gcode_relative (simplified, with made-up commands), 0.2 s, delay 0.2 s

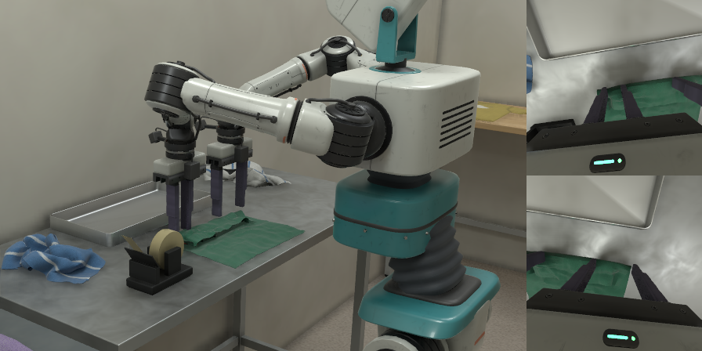R 506 -51 855, 0 0 -100, 1 -100 0, 85. L 504 136 854, 0 0 -100, 1 -100 0, 32. Base. Camera -536 1354 1446, 53 -80 -28, -82 -57 3

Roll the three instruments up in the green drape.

T1 G91 G1 X-15.2 Y0.0 Z-1.7
T2 G91 G1 X-15.0 Y0.0 Z-1.1
